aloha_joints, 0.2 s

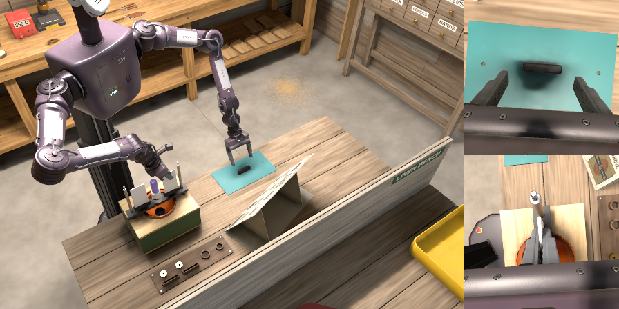R joints 88 49 -117 125 -40 -19 -90, 376 -67 994, 18 38 -91, 90 -43 0, 3. L joints 63 55 -122 80 -9 -7 -92, 484 321 795, 39 -19 -90, -43 -90 0, 92. Torso joints 881. Base. Camera 1146 -819 2231, -36 58 -73, 85 52 -1
[1.108, 0.952, -2.135, 1.392, -0.152, -0.114, -1.610, 0.84, 1.529, 0.848, -2.046, 2.177, -0.700, -0.339, -1.573, 0.03, 0.881, 0.000, 0.000, 0.000]

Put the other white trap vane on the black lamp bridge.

[1.108, 0.952, -2.135, 1.392, -0.152, -0.114, -1.610, 0.84, 1.526, 0.850, -2.048, 2.176, -0.696, -0.341, -1.578, 0.16, 0.881, 0.000, 0.000, 0.000]
